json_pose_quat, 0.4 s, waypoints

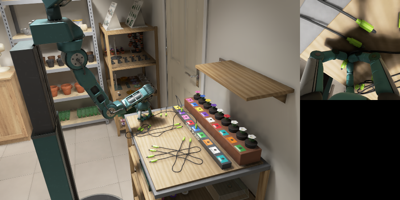R 430 170 10, 1 0 -100, 36 -93 0, 9, tips 0 -17 136, 3 2 137, -15 9 136. Base. Camera 126 -1185 808, 23 87 -43, 96 -28 -5
{"arm": {"position": [0.430, 0.170, 0.010], "rotation": [0.001, -0.983, -0.184, -0.004], "gripper": 0.009, "thumb": [0.000, -0.017, 0.136], "index": [0.003, 0.002, 0.137], "middle": [-0.015, 0.009, 0.136]}, "base": [0.000, 0.000, 0.000]}

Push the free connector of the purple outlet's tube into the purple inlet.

{"arm": {"position": [0.429, 0.170, 0.007], "rotation": [0.000, -0.983, -0.184, -0.002], "gripper": 0.000, "thumb": [0.000, -0.010, 0.132], "index": [-0.005, -0.003, 0.129], "middle": [-0.006, 0.003, 0.130]}}
